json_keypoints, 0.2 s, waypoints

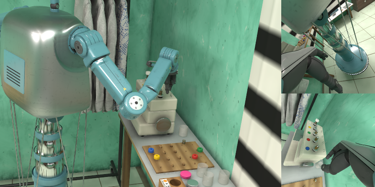R 421 -353 1034, 1 1 -100, 90 44 1, 12, tips 15 28 124, 15 66 125, 7 43 74. L 127 261 828, -1 9 -100, 8 99 9, 96, tips 15 12 123, 21 -106 124, 4 -106 125. Base. Camera -889 -1500 1752, 64 65 -40, 73 -68 6
{"right": {"points": [420.6, -353.4, 1154.2, 407.2, -359.6, 1034.1, 435.8, -345.5, 1034.4], "thumb": [14.7, 27.8, 124.0], "index": [14.9, 66.1, 124.9], "middle": [6.6, 43.3, 73.8]}, "left": {"points": [127.7, 250.7, 947.9, 131.7, 319.0, 833.5, 122.4, 203.8, 823.2], "thumb": [15.2, 12.0, 123.1], "index": [21.2, -105.7, 124.2], "middle": [4.1, -106.2, 125.3]}, "base": [0.0, 0.0, 0.000]}

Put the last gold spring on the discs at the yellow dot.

{"right": {"points": [421.0, -385.4, 1117.5, 408.3, -393.9, 997.5, 435.1, -377.3, 997.6], "thumb": [14.5, 28.0, 124.1], "index": [15.2, 65.0, 124.8], "middle": [6.6, 43.6, 74.0]}, "left": {"points": [128.1, 250.8, 947.8, 132.2, 319.2, 833.4, 122.8, 204.0, 823.1]}, "base": [-0.2, -0.2, 0.000]}
